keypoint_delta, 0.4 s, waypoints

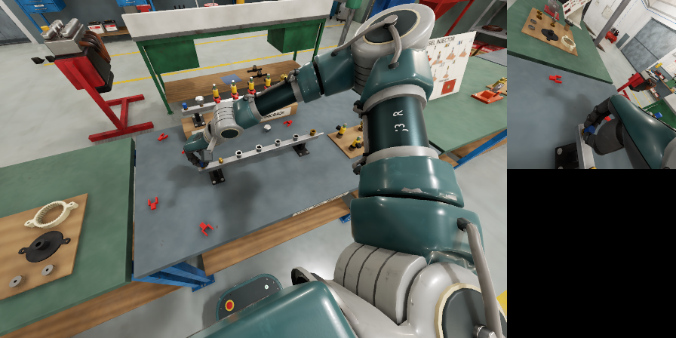R -179 454 361, -6 100 3, -97 -6 24, 6, tips 14 35 124, 23 54 124, 6 58 126, -10 43 56, -22 42 51. Base. Camera 553, 0 80 60, 100 0 0

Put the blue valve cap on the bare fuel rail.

R498503495494500499513501511t504517494i499494498m500490496r500500499l501499500 B500500500
